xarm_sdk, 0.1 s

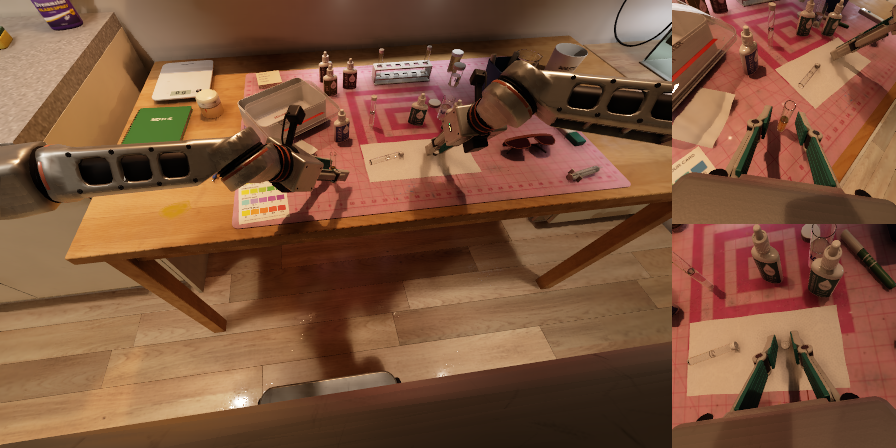R 692 -336 26, 53 5 -85, 9 -100 0, 24. L 634 -63 44, 49 -59 -64, -76 -64 0, 42. Camera 177 -9 503, 55 -7 -83, -13 -99 0
right.set_servo_cartesian([692.3, -335.6, 26.5, -179.9, -32.0, 4.9])
right.set_gripper_position(144)
left.set_servo_cartesian([634.2, -63.0, 43.7, -179.8, -50.0, -50.0])
left.set_gripper_position(247)

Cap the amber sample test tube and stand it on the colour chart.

right.set_servo_cartesian([692.1, -335.6, 26.5, -179.9, -32.1, 4.9])
right.set_gripper_position(2)
left.set_servo_cartesian([634.0, -63.0, 43.9, -179.8, -50.1, -50.0])
left.set_gripper_position(12)
